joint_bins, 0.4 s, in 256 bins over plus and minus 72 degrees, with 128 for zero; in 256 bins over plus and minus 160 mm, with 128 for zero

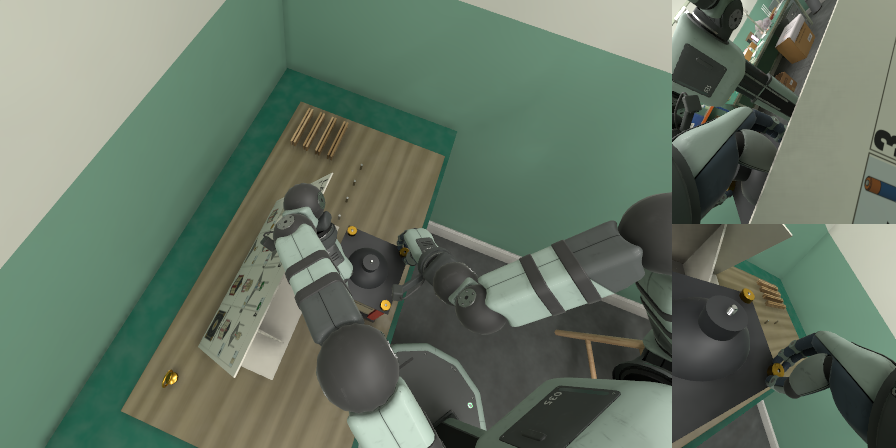R joints 135 -11 54 111 66 0 47, 467 -20 192, 6 -3 -100, 91 -40 7, 15, tips 12 25 105, 19 52 105, 4 52 105, -8 36 46. L joints 115 4 13 58 -30 -100 -135, 497 152 191, -7 -1 -100, 99 10 -7, 15, tips 13 -24 105, 19 -52 106, 6 -52 105, -8 -36 47. Torso joints 727. Base. Camera 388 274 880, 28 -27 -92, -53 -85 8

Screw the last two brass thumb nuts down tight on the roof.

129 136 126 136 118 141 111 47 127 117 131 129 134 130 128 132 129 128 128 128 129 135 133 133 136 135 137 48 128 140 132 129 121 130 128 124 129 128 128 128 128 128 128 128
